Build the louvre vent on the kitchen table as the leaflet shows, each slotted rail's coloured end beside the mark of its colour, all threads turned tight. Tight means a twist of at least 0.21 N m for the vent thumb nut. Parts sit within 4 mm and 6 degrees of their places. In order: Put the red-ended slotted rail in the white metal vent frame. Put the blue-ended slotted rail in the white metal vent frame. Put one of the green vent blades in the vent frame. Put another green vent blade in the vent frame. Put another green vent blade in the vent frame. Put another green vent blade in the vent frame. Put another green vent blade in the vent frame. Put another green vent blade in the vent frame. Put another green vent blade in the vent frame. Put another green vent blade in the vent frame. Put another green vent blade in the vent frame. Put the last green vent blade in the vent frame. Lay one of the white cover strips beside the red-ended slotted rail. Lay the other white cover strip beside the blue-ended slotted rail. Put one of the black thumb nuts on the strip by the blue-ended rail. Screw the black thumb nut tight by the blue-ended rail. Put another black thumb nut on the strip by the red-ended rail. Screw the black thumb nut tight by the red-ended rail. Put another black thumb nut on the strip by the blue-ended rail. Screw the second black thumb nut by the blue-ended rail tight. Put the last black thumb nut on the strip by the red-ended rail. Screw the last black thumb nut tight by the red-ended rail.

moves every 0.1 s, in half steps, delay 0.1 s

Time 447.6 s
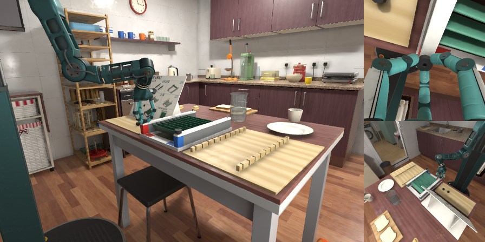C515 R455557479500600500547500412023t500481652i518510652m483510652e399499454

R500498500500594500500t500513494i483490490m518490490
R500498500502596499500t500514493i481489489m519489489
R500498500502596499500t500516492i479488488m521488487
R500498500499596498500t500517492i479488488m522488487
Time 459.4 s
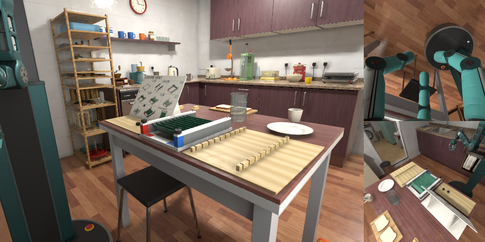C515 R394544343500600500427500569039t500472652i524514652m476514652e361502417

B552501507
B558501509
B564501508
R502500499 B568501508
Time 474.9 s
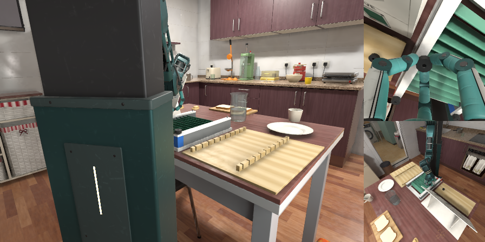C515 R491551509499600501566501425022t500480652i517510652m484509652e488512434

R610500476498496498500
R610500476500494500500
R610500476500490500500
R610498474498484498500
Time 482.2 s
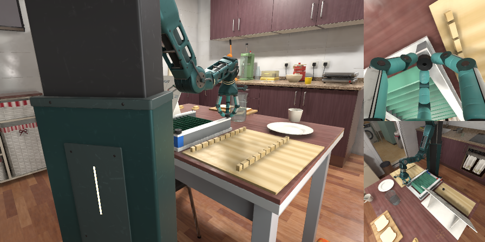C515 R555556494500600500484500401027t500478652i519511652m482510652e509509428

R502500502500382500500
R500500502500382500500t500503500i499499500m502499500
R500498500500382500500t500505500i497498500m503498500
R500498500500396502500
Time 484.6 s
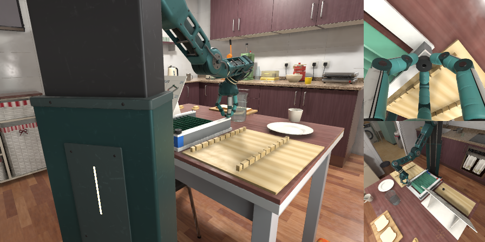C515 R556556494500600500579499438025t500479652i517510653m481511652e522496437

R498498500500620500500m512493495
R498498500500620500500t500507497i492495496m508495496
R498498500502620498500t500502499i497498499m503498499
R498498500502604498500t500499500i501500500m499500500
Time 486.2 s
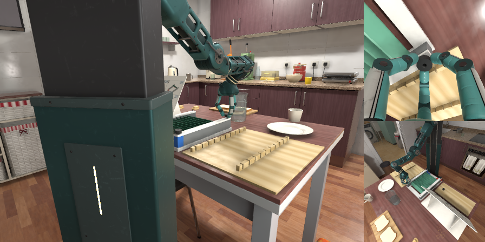C515 R555556494500600500593500464024t500479653i518510653m482510653e525490441

Ri489494494
Ri488493494m511494494
R500498500500508500500t500509496
R500498500500546500500t500506498i491495496m508496497
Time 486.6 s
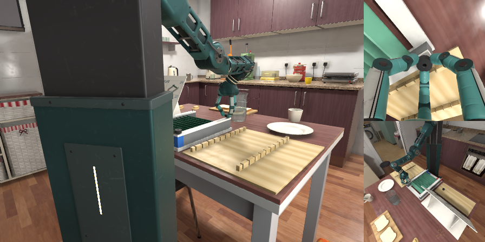C515 R555556494500600500593500464022t500481652i517510653m483510652e525490441

R500498500500588500500
R500498500500612498500
R500498500500618500500t500507497i490495495m509495495
R498500500500618500500t500508496i489494494m511494494
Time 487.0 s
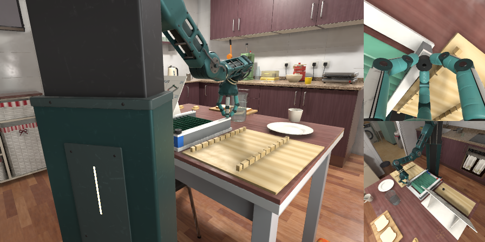C515 R555556494500600500564500423023t500480653i517510653m483510653e520500434

R498500500500618500500t500507497i491495496m509495496
R498498500500618498500t500502499i497498499m503498499
R498498500500604498500t500499500i501500500m499500500
R498498500500526498500t500498500i501501500m499501500
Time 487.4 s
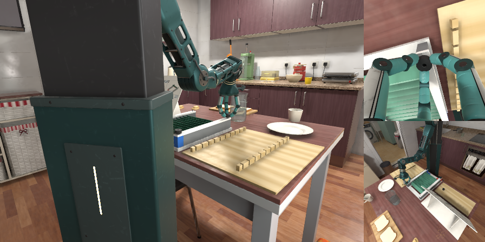C515 R555556494499600500497499400022t500480652i517510653m483510652e509509428

R500500500500442500500t500498500i501501500m498501500
R502502500500392500500t500497500i501501499m497502500
R502500500500382500500i501501499
R500500500500380500500
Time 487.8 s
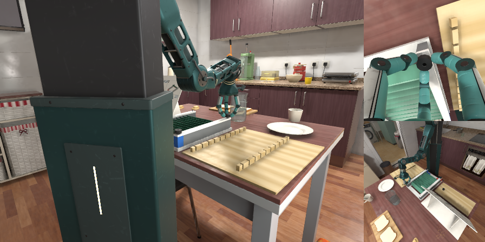C515 R555556494500600500505500400028t500477653i519511653m481511653e511508429

R500500500500382502500t500503500i497498500m503498500
R500500500500382502500t500505500m504497500
R500498500500396502500t500505500i496498500
R500498500500474502500t500501500i499500500m505497500
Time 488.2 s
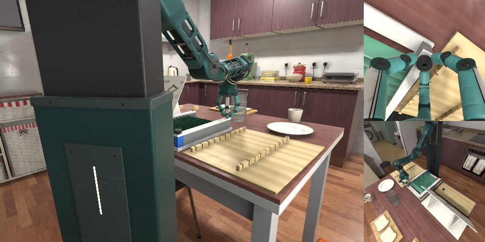C515 R555556494501600500577499436026t500478653i518511653m481511653e522497436

R500498500500560500500t500503499i495497498m504498498
R500500498500608500500t500507496i491495495m509495495
R498500500500618500500t500510495i488493493m511494493
R500500500500620500500m511494494
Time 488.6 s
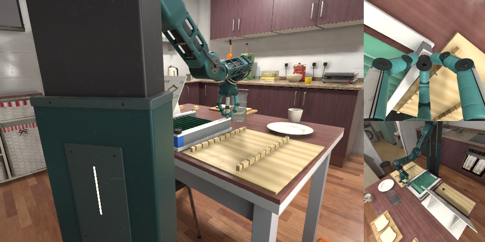C515 R555556494500600499564500423024t500479653i517510653m483510653e520500434

R500498500500620498500t500507497i491495496m508495496
R500498500500618498500t500502499i497498499m503498499
R498498500502604498500t500499500i501501500m499500500
R500498500502528498500t500498500i502501500m499501500
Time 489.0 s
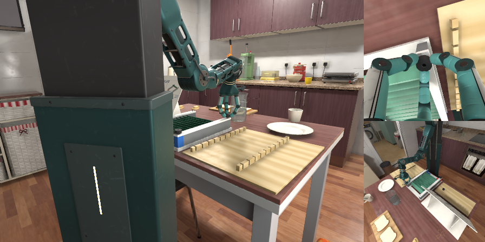C515 R555556494499600499487499401023t500480652i517510652m483510652e510509429

R500498500500442498500t500498500i502501500m498501500
R502498502500392500500t500498500
R500500502500382500500i501501500
R500500500502380502500m499501500
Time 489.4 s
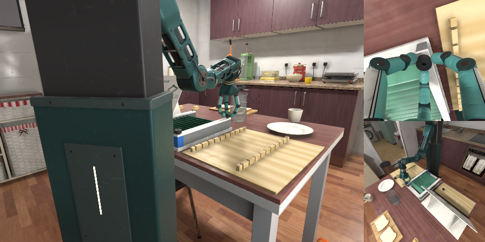C515 R555556494500600499504499400028t500477652i519511652m481511652e511508429

R498500500500382502500t500503500i498499500m502499500
R500498500500382502500t500505500i496498500m504498500
R500498502500396502500t500505500
R500498502500474502500t500500499i496497500m504497500
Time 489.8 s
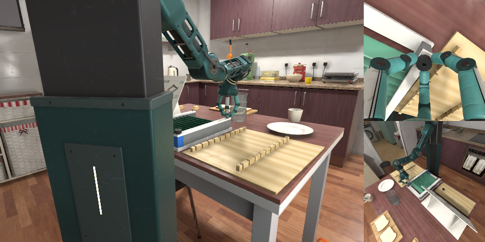C515 R555556494501600500577499436026t500478653i518511652m482510653e521497436

R500500500500560500500t500503498i497498498m504498498
R500500498500608500500t500506497i493496496m509495495
R498500500502618500500t500510496i490494494m512493493
R498500500502618500500t500510496
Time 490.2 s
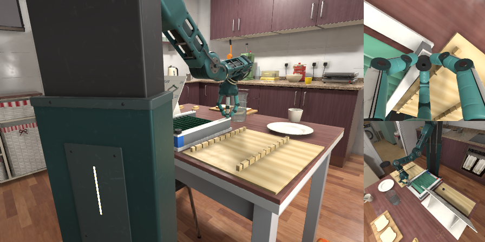C515 R556556494500600499564499423023t500479652i517510652m483510653e520500434

R498498500500620500500t500507497i492495496m509495496
R498498500500620498500t500502499i497499499m503498499
R498498502502604498500t500499500i501500500m499500500
R498498502502526498500t500498500i502501500m499501500
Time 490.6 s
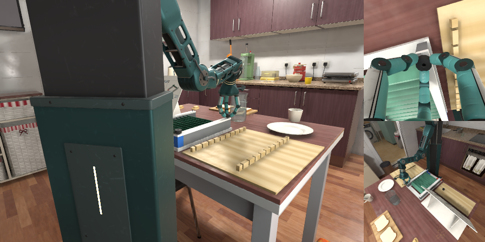C515 R555556494499600499486499401023t500479652i516509652m483510652e510509428

R500500502500442498500t500498500i502501500m498501500
R502500500500394498500
R502500500500382500500t500499500
R502498500500382502500t500501500
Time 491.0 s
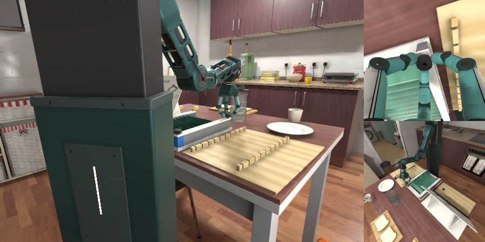C515 R555556494500600499505499400028t500477652i519511653m481511653e511508429

R502498502500382502500t500502500i498499500m503498500
R502500502502382502500t500504500i496498500m505497500
R500498502502396502500t500504500
R500498500500474500500t500499500i499500500m502499499
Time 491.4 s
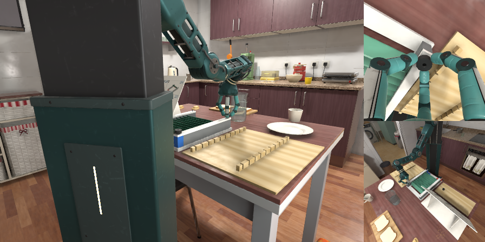C515 R555556494500600500577500436025t500478652i518511653m482510653e522497437

R500500500500558500500t500503498i495497497m506496496
R500502500500608500500t500506497i491495495m511494494
R498500500500618500500t500509496i489494494m513493493
R498498500500618498500
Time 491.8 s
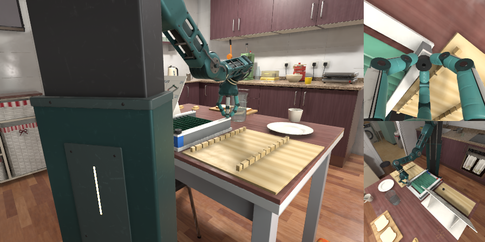C515 R556556494500600500564500423023t500479652i517510652m483510652e520500434

R498498502500618498500t500506498i492496497m509495496
R498498502500620498500t500502499i497499499m503498499
R500498502502604498500t500499500i501500500m499500500
R500498502502526498500t500498500i501501500m499501500
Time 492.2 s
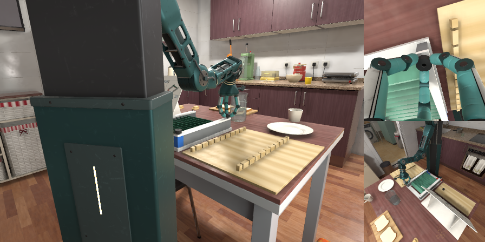C515 R555556494499600499486499401023t500479652i517510652m483510653e509509428

R500500500500440500500t500498500m498501500
R502500500498392500500i500500499
R502500500500382500500
R502500500502382500500t500501500
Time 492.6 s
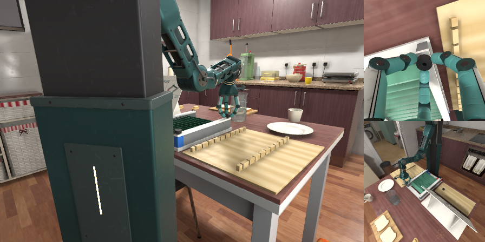C515 R555556494500600499505499400027t500477652i519511652m481511653e511508429

R500500500502382500500i498499501m503498500
R500498502500382500500t500504501i497498501m505497500
R500498502500396502500
R500498502500474502500t500501500i500500499m501499499
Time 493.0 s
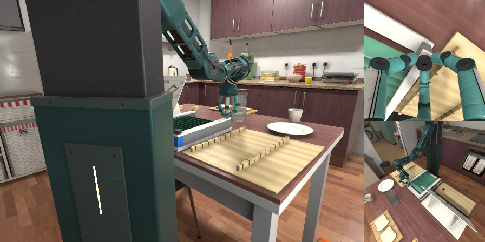C515 R555556494501600500577499436025t500478652i518511653m482510653e521497436

R500500500500558500500t500502498i494497497m507496496
R500502500500608500500t500506497i490494495m512493494
R498500500500618500500t500508496i488493495m514492493
R498498500500618500500t500509496i489494495
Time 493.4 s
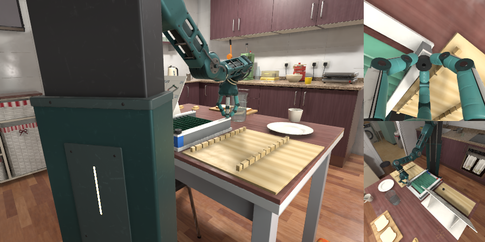C515 R556556494500600500564500423023t500479652i517510652m483510653e520500434

R498500502500618498500t500506497i492495496m510494495
R498500502500618498500t500502500i497498499m503498499
R498498502502612498500t500499500i501500500m499500500
R500498502502572498500t500498500i501501500m499501500
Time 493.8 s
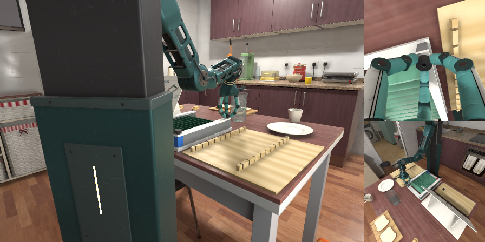C515 R555556494499600499487499401023t500479652i517510652m483510653e510509428

R500500502500530498500t500498500i501501500m498501500
Rt500498500i501500499
Rt500499500
hold
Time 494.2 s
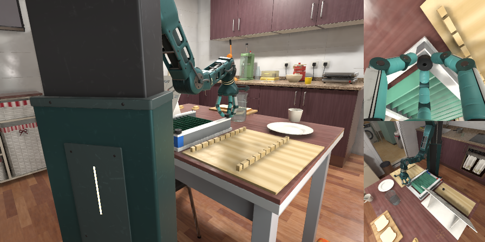C515 R555556494500600500455500410028t500477652i519511653m481511653e506510428

Rt500501500
R500500498500474500500
R500500498500430500500
R502500500500396500500
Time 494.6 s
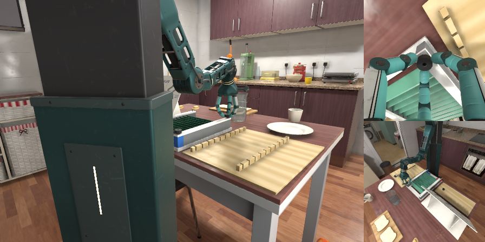C515 R555556494500600500467500406028t500477652i519511652m481511653e507510428

R502500500500384500500i501500500m498501499
R502500500500382500500
R502498502500382502500t500499500
R502498502500382502500t500504500i497498500m504498500
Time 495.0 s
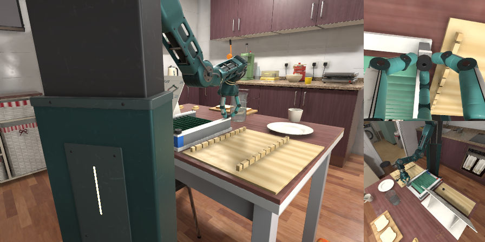C515 R555556494501600500545499411029t500477652i520511652m480512652e515505431

R500498502500382502500m504498500
R498500500502432502500t500504500
R500498500500520500500t500501500i499500500m501499500
R502500498500590500500t500503498i495497498m506496497
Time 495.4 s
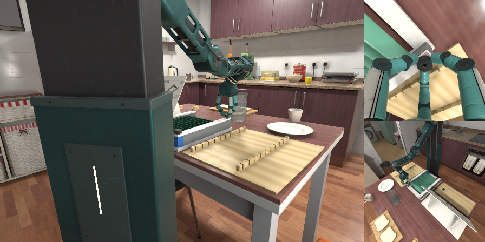C515 R555556494500600500588500452025t500480653i518510652m481511653e524493439

R500500498500614500500t500507497i491495496m510494495
R500500500500618500500t500510495i489494494m513493493
R500500500500618498500t500510496m511494495
R498500500500618498500t500505498i495497498m505497498
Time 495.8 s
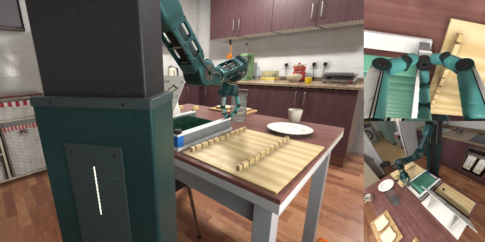C515 R555556494499600499528499404023t500480652i517510652m483510652e516504431

R498498500502618498500t500499500i501500500m500500501
Rt500498500i501501500m499501500
R500500500500480500500t500498500i502501500m498501500
R500500500498412500500t500498500
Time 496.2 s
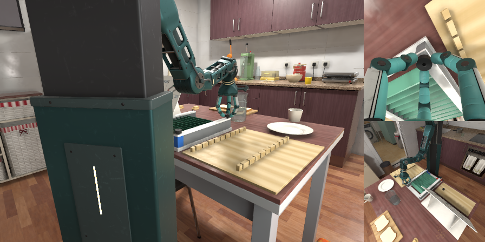C515 R555556494500600500467500406026t500478652i519511652m482510653e507510428

R502500500500384500500
R500500502502382500500i501501500
R500500502502382502500m499501500
R500500500500382502500t500505500i496498500m504497500
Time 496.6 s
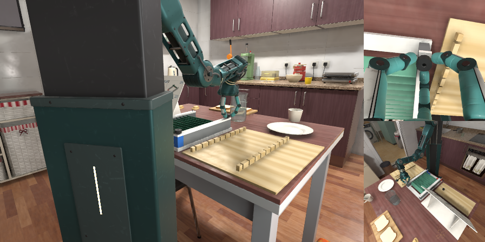C515 R555556494501600500535499406029t500476652i519511652m481511653e515505431

R502498500500380502500i496498500
R500498502500430502500t500505500
R500498502500520500500t500501500i499500500m501499500
R500500500500590498500t500504498i496497498m506496497
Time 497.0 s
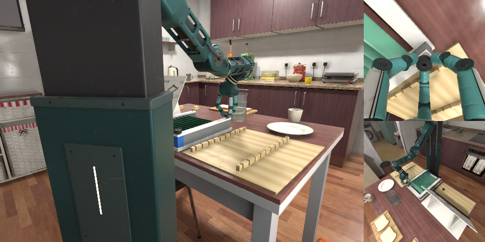C515 R555556494500600500588500452024t500479653i518510653m482510653e524492440

R498500498500616500500t500508496i492495496m511494494
R498500500502620500500t500509496i490495495m512493494
R500500500502620500500t500510496i489494495m512493494
R500498500500618498500t500505498i495497497m506497497
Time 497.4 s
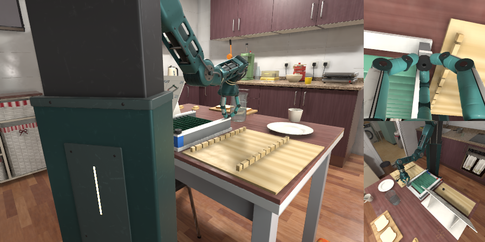C515 R555556494500600499528499404022t500480652i517510652m483510652e516504431

R498498500500618498500t500499500i501500500m500500501
R498498502502570498500t500499500i502501500m499501500
R500498502502480500500t500498500i502501500m498501500
R500500500500412500500t500498500i502501500m498501499
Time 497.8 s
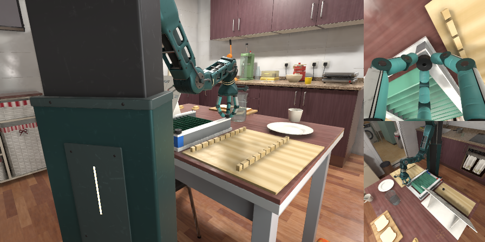C515 R555556494500600500468500405026t500479653i519511652m482510653e507510428

R502500500500384500500t500497500m498501500
R502500500500380500500t500498500
R500498502500382502500t500499500m498501500
R500500500500382502500t500506500i496498500m505497500
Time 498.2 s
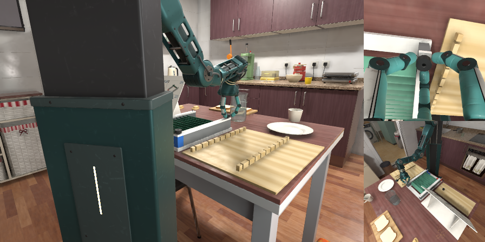C515 R555556494501600499545499411030t500476653i520512652m481511653e515505431

R500498500502382502500m505497500
R500498500502432502500t500506500i496498500
R500498502500520500500t500502499i499499500m502499499
R500500500498590500500t500505497i495497497m507496496
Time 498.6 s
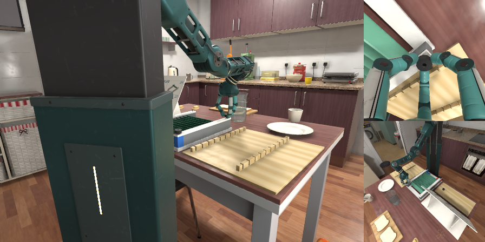C515 R555556494500600500588500452024t500479654i518510653m482510654e524493439

R498500500500616500500t500509496i491495496m511493494
R498500500502620500500t500511495i489494494m514492493
R500498500502618498500m513493494
R500498500500618498500t500505498i495497497m506496497
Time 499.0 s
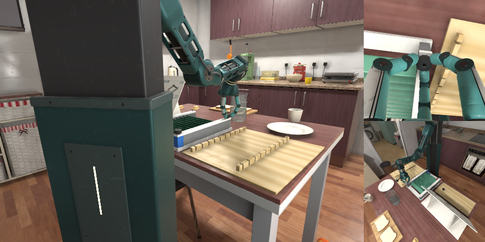C515 R555556494499600500527500404022t500480653i517510652m484509652e516504431

R500498500500618498500t500499500i501500500m499500500
R500498502502570498500i501501500m499501500
R500498500502480498500t500498500i502501500m498501500
R500500500500410500500t500498500i502501500m498501500
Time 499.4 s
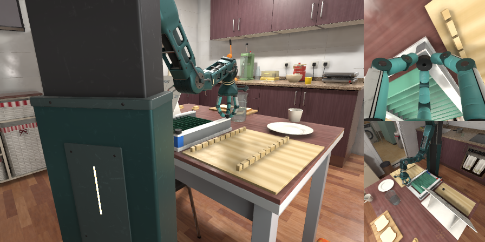C515 R555556494500600500468500405026t500479653i518511652m482510653e507510428

R502500500500384500500t500497500
R500500502500382502500
R500500502500382502500t500499500m499501500
R500498500500380502500t500506499i496498500m505497499
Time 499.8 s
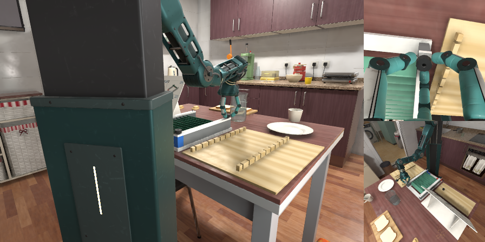C515 R555556494500600500545499411030t500476653i520511652m480511653e515505431

R500498500500382502500
Rt500506500
R500500502500520500500t500502499i499499499m502499499
R500500500500590500500t500505498i494497497m507496497
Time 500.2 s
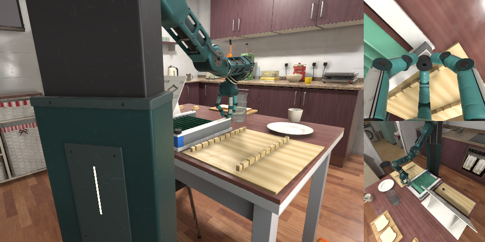C515 R555556494500600500588500452025t500479653i518510653m482510653e524492440

R498500498502616500500t500508496i490495495m512493494
R498500500502620500500t500510495i489494494m513492493
R498500500500620498500i490494495m512493494
R500498500500620498500t500504498i495497498m506497497
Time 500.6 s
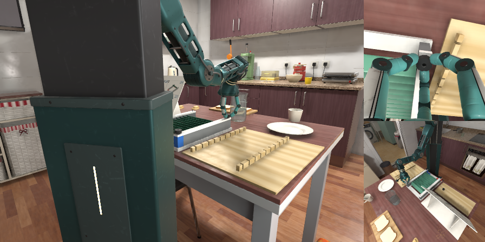C515 R555556494499600500528500404022t500480652i517510652m484509652e516504431

R500498500500620498500t500499500i500500501m499500500
R500498502502568498500i501501500m499501500
R500498502502480498500t500498500i502501500m498501500
R500500500500412500500t500497500i502501499m498501500
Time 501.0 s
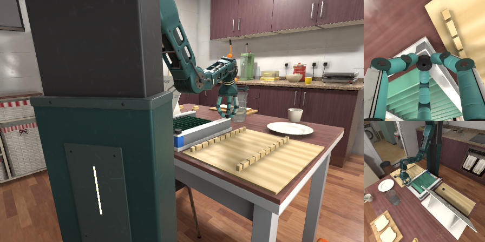C515 R555556494500600500469500405026t500479652i518511653m482510653e507510428

R502500500500386500500
R502500502500382500500
R500500502500380502500m499501500
R500498500500382502500t500505500i497498501m505497500
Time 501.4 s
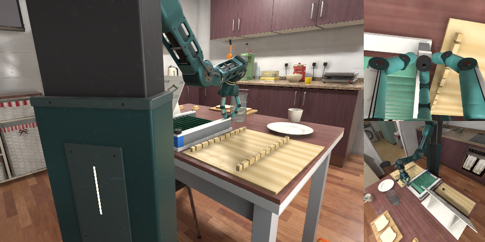C515 R555556494501600499545499411030t500476652i520511652m480511653e515505431

R500498500502382502500m505497500
R500498500502408502500
R498498502500450502500t500501500m502499499
Rt500504498i494497497m507496496
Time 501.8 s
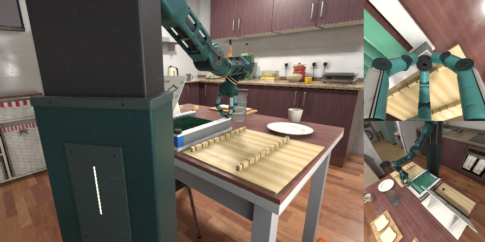C515 R555556494500600500592500462025t500479653i518511653m483510654e525492440

Rt500507496i490494494m511494494
Rt500509496i488493493m514492493
R500498500500526500500
R502498500500570498500t500507497
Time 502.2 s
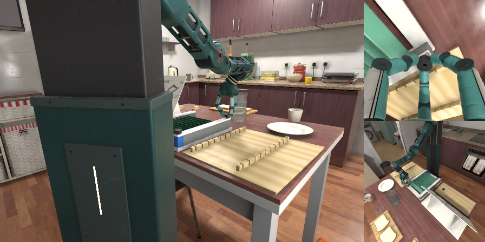C515 R555556494500600500593500463022t500481652i517510652m483510653e526489441

R500498500500604498500
R500498500502616500500i489494495
R500498500502618500500
R500498500500618500500
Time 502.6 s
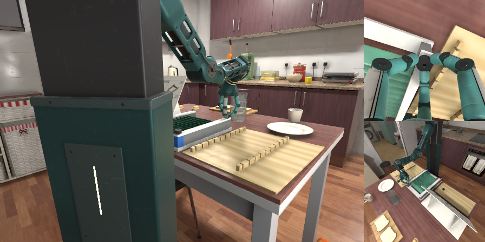C515 R555556494500600500547500412022t500480652i517510652m483510653e518501433

R500498500500620498500t500504498i494497497m506496497
R500498500500618498500t500501500i500500499m501500500
Rt500499500i501501500m499500500
R500500500500480500500t500498500i501501500m499501500
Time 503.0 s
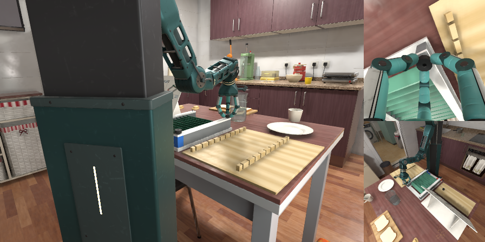C515 R555556494500600500468500405024t500480652i518510652m482510653e508509428

R500500498500410500500i501501500m499501500
R500500500500384500500
R500500500500380500500
R498500500500380502500
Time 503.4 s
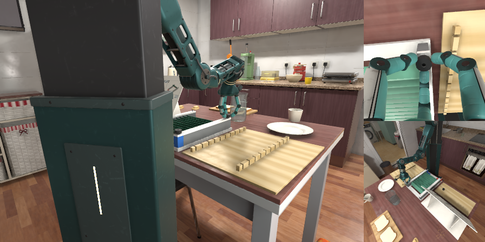C515 R555556494501600499525499403028t500478652i519511652m481511653e512507429

R498500500500380502500t500504500i496498500m506497499
R500500500500382502500t500499500
R500498502500432504500m506497499
R500498502500520502500t500502499i498499499m504498498
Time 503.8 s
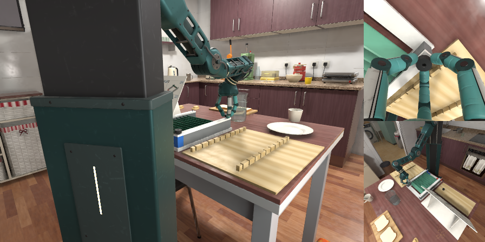C515 R555556494501600500588499452025t500478652i518510653m483510654e523495438

R500500500500590500500t500507498i494496496m509495495
R496500500500616500500t500510497i490494495m513492493
R496500500500618500500i490494495m513492493
R498500500500618500500t500509496
